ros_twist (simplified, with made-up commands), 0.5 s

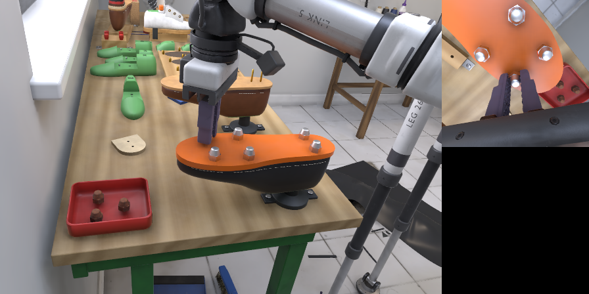R 729 -195 130, 0 0 -100, 78 62 0, 15. Camera 998 189 395, -52 -67 -53, -82 56 10

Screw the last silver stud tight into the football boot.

twist: {linear: {x: 0.000, y: 0.000, z: 0.000}, angular: {x: 0.00, y: 0.00, z: 0.03}}
gripper: {position: 0.030}
